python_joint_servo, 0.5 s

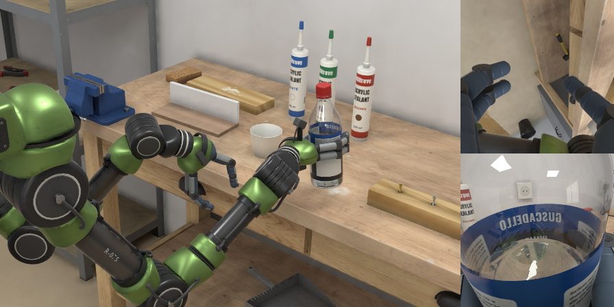R joints 13 27 97 48 -45 46, 813 -349 1049, 93 -36 7, -36 -93 7, 19, tips 0 -21 142, 12 15 143, -12 15 143. L joints -45 29 110 -18 -74 -158, 555 -200 959, 35 -30 -88, 86 -28 44, 60, tips 0 39 146, 12 -38 147, -12 -38 147. Torso joints 459. Camera -486 -1090 1772, 68 56 -46, 64 -77 1
right.servo_j([0.224, 0.467, 1.692, 0.844, -0.778, 0.796])
right.gripper.move(0.019)
right.move_thumb(0.000, -0.021, 0.142)
right.move_index(0.012, 0.015, 0.143)
right.move_middle(-0.012, 0.015, 0.143)
left.servo_j([-0.785, 0.514, 1.915, -0.306, -1.295, -2.750])
left.gripper.move(0.060)
left.move_thumb(0.000, 0.039, 0.146)
left.move_index(0.012, -0.038, 0.147)
left.move_middle(-0.012, -0.038, 0.147)
torso.move(0.459)

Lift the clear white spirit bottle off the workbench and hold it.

right.servo_j([0.462, 0.204, 1.902, 1.275, -1.142, 0.337])
right.gripper.move(0.004)
right.move_thumb(0.000, 0.000, 0.134)
right.move_index(0.012, 0.004, 0.140)
right.move_middle(-0.012, 0.004, 0.140)
left.servo_j([-0.821, 0.562, 1.808, -0.302, -1.232, -2.742])
